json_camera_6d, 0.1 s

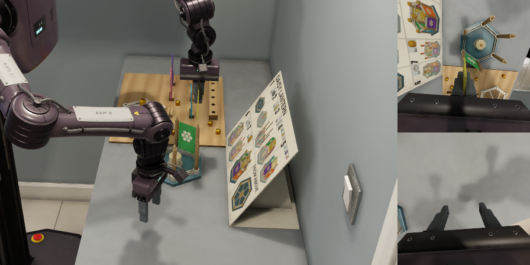R -125 196 1525, -5 82 57, -37 51 -78, 64. L -2 -101 1744, -4 82 57, -100 -4 -2, 2. Base. Camera 1123, 4 -82 -57
{"right": {"position": [-0.125, 0.196, 1.525], "rotation": [0.929, 0.248, -0.276, -0.368, 0.513, -0.775], "gripper": 0.064}, "left": {"position": [-0.002, -0.101, 1.744], "rotation": [-0.009, 0.567, -0.823, -0.999, -0.040, -0.017], "gripper": 0.002}, "base": [0.000, 0.000, 0.000]}

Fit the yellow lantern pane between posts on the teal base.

{"right": {"position": [-0.125, 0.196, 1.525], "rotation": [0.928, 0.248, -0.276, -0.368, 0.514, -0.775], "gripper": 0.064}, "left": {"position": [-0.001, -0.080, 1.715], "rotation": [-0.008, 0.564, -0.826, -0.999, -0.038, -0.016], "gripper": 0.000}, "base": [0.000, 0.000, 0.000]}
